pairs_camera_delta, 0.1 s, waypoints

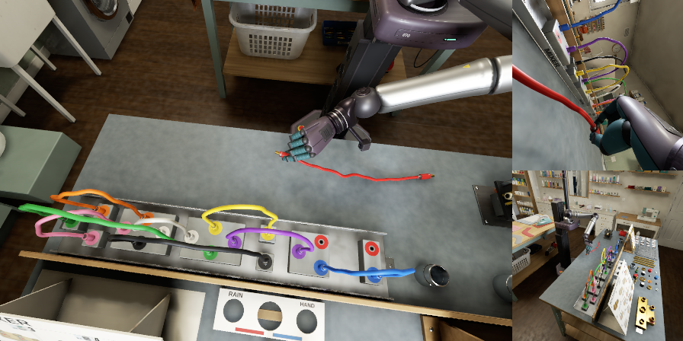R 88 -42 643, -75 28 60, -39 54 -74, 2, tips 14 35 124, 16 59 125, 7 45 63, -10 43 56, -22 42 51. Base. Camera 1506, 1 -42 -91

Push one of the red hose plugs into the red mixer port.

position x=-56 y=+35 z=-23 rotation rx=+0.0 ry=+0.0 rz=-0.4 grip=-1 thumb thumb_x=+6 thumb_y=+33 thumb_z=-17 index index_x=+7 index_y=-35 index_z=-21 middle middle_x=+0 middle_y=+0 middle_z=+0 ring ring_x=+0 ring_y=+0 ring_z=+0 little little_x=+1 little_y=-2 little_z=+1 | base forward=+0 left=-1 turn_left=+0.0
